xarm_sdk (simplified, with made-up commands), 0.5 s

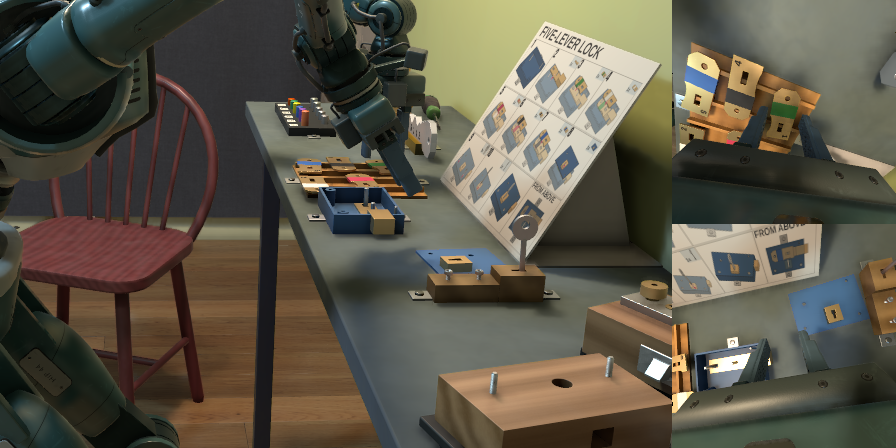R 476 -100 89, 54 1 -84, 3 -100 1, 42. L 523 262 42, 0 0 -100, 99 15 0, 45. Base. Camera 153 -1429 438, 17 94 -29, 99 -16 5
right.set_servo_cartesian([475.9, -100.1, 88.5, 179.6, -32.8, 2.2])
right.set_gripper_position(321)
left.set_servo_cartesian([523.0, 261.6, 42.1, -179.9, 0.1, 98.4])
left.set_gripper_position(344)
base.move(0.0, 0.0, 0.0)

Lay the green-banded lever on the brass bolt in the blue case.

right.set_servo_cartesian([517.1, -195.4, 87.7, 179.7, -3.0, 5.2])
left.set_servo_cartesian([523.3, 262.1, 42.5, -180.0, 0.1, 98.4])
base.move(0.1, 0.1, 0.0)
